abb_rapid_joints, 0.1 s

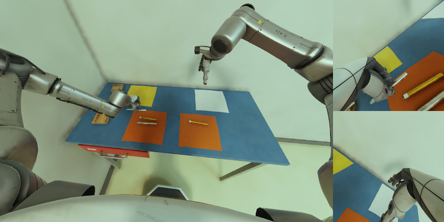R joints 78 52 -53 97 -120 86 -123, 670 -126 465, 0 0 -100, 100 0 0, 104, tips 9 -10 133, 25 112 135, 6 113 135, -11 113 131. L joints 81 65 -122 115 16 -43 112, 616 265 204, -1 0 -100, -100 4 1, 7, tips 16 -37 134, 25 -60 135, 6 -60 135, -11 -58 131. Torso joints 848. Base. Head 6 50. Camera 134 9 794, 63 7 -77, 11 -99 0
T_ROB_R: MoveAbsJ [77.9,52.2,-53.4,97.1,-119.6,86.0,-122.6], vmax, fine, tool0;
T_ROB_R: g_MoveTo 103.7;
T_ROB_R: Set_thumb [8.8,-10.0,133.1];
T_ROB_R: Set_index [24.9,112.3,134.9];
T_ROB_R: Set_middle [6.5,112.7,135.3];
T_ROB_R: Set_ring [-11.4,113.1,131.3];
T_ROB_L: MoveAbsJ [81.3,64.8,-122.3,114.7,16.4,-42.6,112.0], vmax, fine, tool0;
T_ROB_L: g_MoveTo 6.7;
T_ROB_L: Set_thumb [16.3,-37.2,134.3];
T_ROB_L: Set_index [24.6,-60.4,135.5];
T_ROB_L: Set_middle [6.4,-59.9,135.5];
T_ROB_L: Set_ring [-11.4,-57.8,131.2];
Set_torso [848.1];
Set_base [0.0,0.0,0.0];
Set_head [6.0,50.1];

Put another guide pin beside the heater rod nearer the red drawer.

T_ROB_R: MoveAbsJ [77.9,52.2,-53.4,97.2,-119.6,85.9,-122.6], vmax, fine, tool0;
T_ROB_L: MoveAbsJ [81.5,60.2,-121.5,114.2,17.3,-45.5,113.3], vmax, fine, tool0;
T_ROB_L: g_MoveTo 0.0;
T_ROB_L: Set_thumb [16.3,-57.2,127.3];
T_ROB_L: Set_index [23.1,-49.6,131.3];
T_ROB_L: Set_middle [6.0,-53.9,132.5];
T_ROB_L: Set_ring [-11.2,-54.3,130.0];
Set_base [-0.1,0.0,0.0];
Set_head [6.1,50.1];
